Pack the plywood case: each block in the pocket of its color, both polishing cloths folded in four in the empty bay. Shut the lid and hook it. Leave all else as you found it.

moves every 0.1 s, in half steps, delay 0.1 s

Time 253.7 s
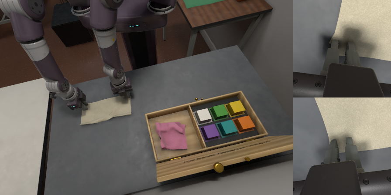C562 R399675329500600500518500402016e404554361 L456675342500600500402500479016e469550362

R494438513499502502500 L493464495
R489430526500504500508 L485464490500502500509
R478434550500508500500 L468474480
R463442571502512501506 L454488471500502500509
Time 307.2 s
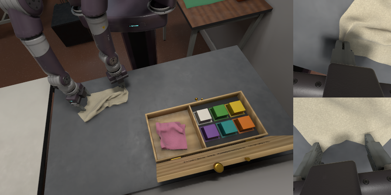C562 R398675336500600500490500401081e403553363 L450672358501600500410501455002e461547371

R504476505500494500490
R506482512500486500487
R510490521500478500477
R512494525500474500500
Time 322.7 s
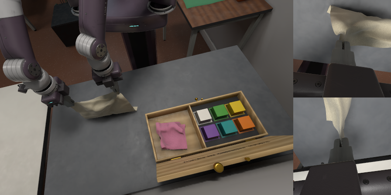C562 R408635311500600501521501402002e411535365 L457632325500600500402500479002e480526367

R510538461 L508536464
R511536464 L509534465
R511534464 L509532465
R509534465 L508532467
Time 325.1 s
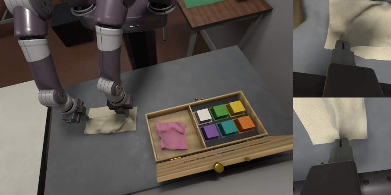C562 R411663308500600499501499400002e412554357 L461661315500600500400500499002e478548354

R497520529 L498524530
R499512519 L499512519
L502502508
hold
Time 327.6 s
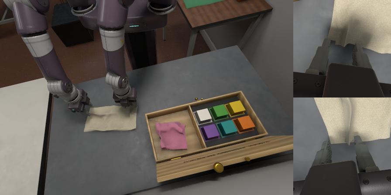C562 R409666321500600499500499400044e412550361 L464666325500600500400500500044e478547356

R500496500 L500498500
hold
hold
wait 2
R494484513
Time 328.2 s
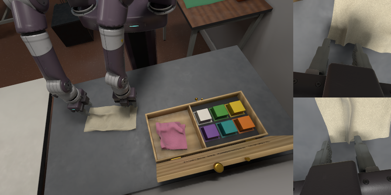C562 R409666321500600500500500400044e411550361 L463666324500600500400500500044e478547356

R483468527 L497498501
R473454547 L486498495
R460446565500502500500 L472496488
R450448575 L459494482
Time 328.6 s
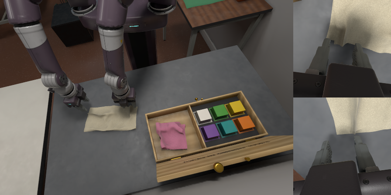C562 R404658328500600499500499400044e408539367 L461666323500600500400500500044e476548356

R447454580502504501500 L452496479500500500497
R446458585 L447496475
R446460585502504501500 L448498476
R446460585503504499500 L453502477
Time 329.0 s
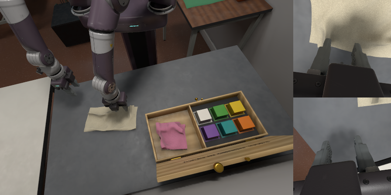C562 R393648346500600499497499400044e400526379 L450665318501600501400501500041e470553355

R448460586503504499500 L457508478
R448460586503504502500 L466516479
R451462578503504502500 L473522483
R462470561 L479524485
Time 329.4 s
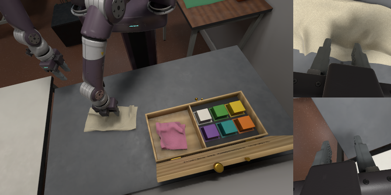C562 R381639364500600499494499400044e394517393 L441668313501600501400501500041e466562354

R475480543502502501500 L485522487
R488488524 L494512491
hold
R501498503
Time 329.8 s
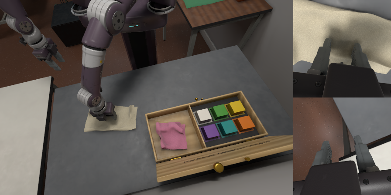C562 R376636372500600499493499400044e393515397 L438672311500600501400500500041e465567354

hold
L501500503
L501506503
L502512501
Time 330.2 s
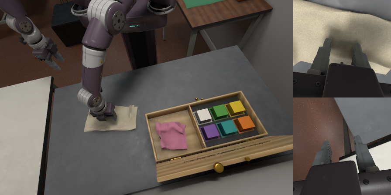C562 R376636372500600500493500400044e393515397 L438672311500600500400500500041e465567354

L503514499497500501500
L502512501
L502510504
L503506502
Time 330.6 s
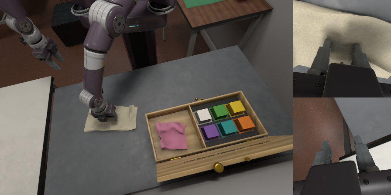C562 R376636372500600500493500400044e393515397 L438675311500600499400500500041e465569354

hold
hold
L503504502
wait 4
L502502504
L502502504502500501500
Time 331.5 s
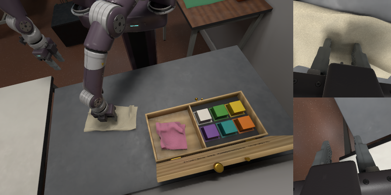C562 R376636372500600500493500400044e393515397 L438675311500600499400500500041e465569353

hold
L503504502
hold
hold
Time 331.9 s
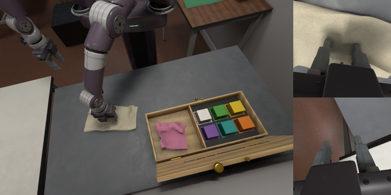C562 R376636372500600500493500400044e393515397 L438675311499600500400499500041e465570353

hold
L502504504500500500490
hold
L504502505500500500490
L503502507
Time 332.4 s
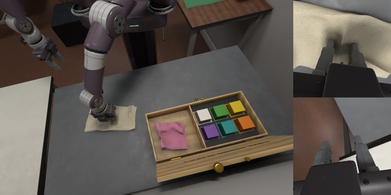C562 R376636372500600500493500400044e393515397 L438675311499600500400499500021e465569353

L503504507500500500490
L503504507
L504504508500500500494
L504504508500500500494
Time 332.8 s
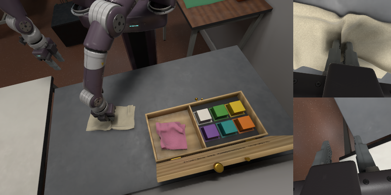C562 R376636372500600500493500400044e393515397 L438675311499600499400499500002e465569354

L503504507
hold
hold
L502496504
L504494505501500498512
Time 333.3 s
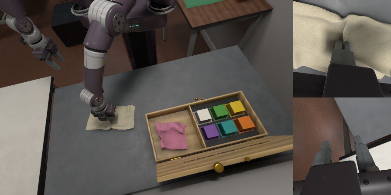C562 R376636372500600500493500400044e393515397 L438675312499600499400499500002e465568354

L502492504
L501492503500500500518
L502492501
hold
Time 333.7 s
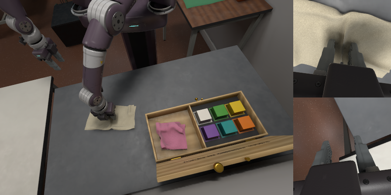C562 R376636372500600500493500400044e393515397 L438674312500600500400500500033e465567354

hold
L502500501
hold
hold
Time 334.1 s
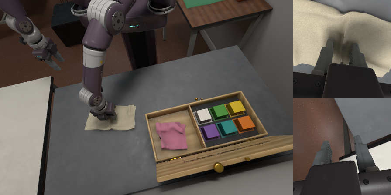C562 R376636372500600500493500400044e393515397 L438673312500600500400500500033e465567354

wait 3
L503498502
hold
L503498502
hold
hold
L502500501
L502506497
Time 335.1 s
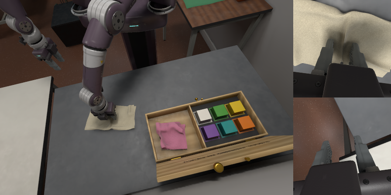C562 R376636372500600500493500400044e393515397 L438674312500600500400500500033e465567354

L502512494502500501500
L502514497
L503516499
hold
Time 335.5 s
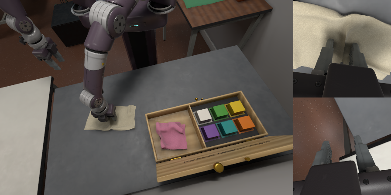C562 R376636372500600500493500400044e393515397 L438675311499600500400499500033e465570353

L503514502
L505512503
hold
hold
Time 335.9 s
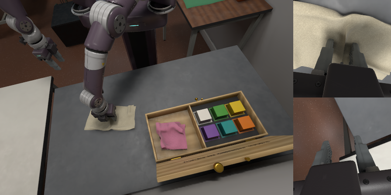C562 R376636372500600500493500400044e393515397 L438675311499600500400499500033e465570353

L504512505
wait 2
L504510505503500499492
hold
L504512508500500500490
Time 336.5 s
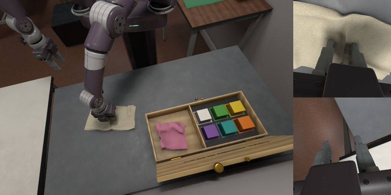C562 R376636372500600500493500400044e393515397 L438675311500600501400500500025e465570353

L504512508500500500492
L505512511501500498490
L505510511503500499491
L505512511503500499494
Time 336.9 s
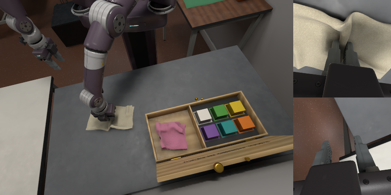C562 R376636372500600500493500400044e393515397 L438675311499600500400499500011e465569353

L505512511501500498495
L505512511501500498495
L506512509503500499495
hold
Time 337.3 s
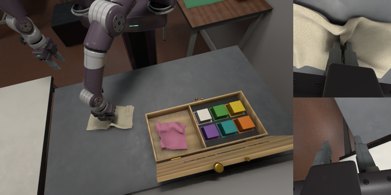C562 R376636372500600500493500400044e393515397 L438675312500600500400500500009e465569354

hold
hold
L504500505500500500500
L504500508
L504498508503500499500
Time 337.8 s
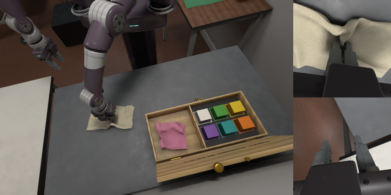C562 R376636372500600500493500400044e393515397 L438674312499600500400499500008e465568354

L504496508
hold
hold
hold
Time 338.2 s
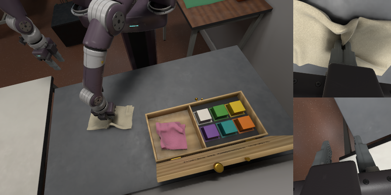C562 R376636372500600500493500400044e393515397 L438674313500600501400500500003e465567354

hold
hold
L504498505
L505486506
L504474505
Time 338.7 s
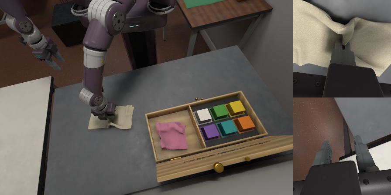C562 R376636372500600500493500400044e393515397 L439673313500600501400500500003e465566354

L502462501
L502458501
L502462501
L502468501
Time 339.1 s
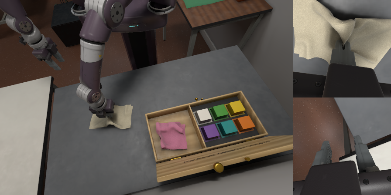C562 R376636372500600500493500400044e393515397 L439665313500600501400500500003e466559355

L502480501
hold
L502498501
hold
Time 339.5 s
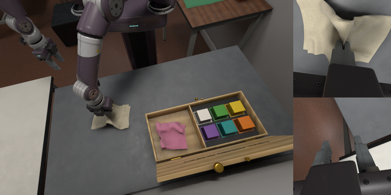C562 R376636372500600500493500400044e393515397 L439662313500600501400500500003e466557355

hold
L503480502
L504458505
L502434504
L503416502501500498500
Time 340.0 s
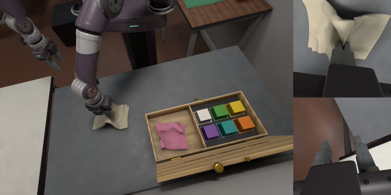C562 R376636372500600500493500400044e393515397 L439656313500600501400500500003e467550357

L507408500
L508408498
L511410498500500500500
L514416497
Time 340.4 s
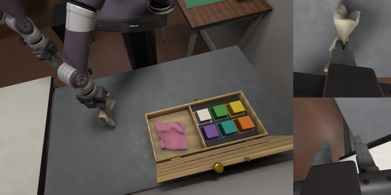C562 R376636372500600500493500400044e393515397 L440637313500600501400500500003e471537361

L511430498
L508448498
L506472499
hold
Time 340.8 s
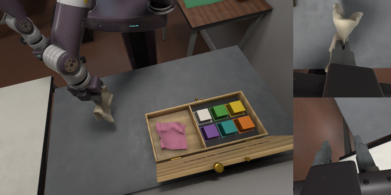C562 R376636372500600500493500400044e393515397 L442623312500600501400500500003e473531363

L502498501
hold
hold
hold
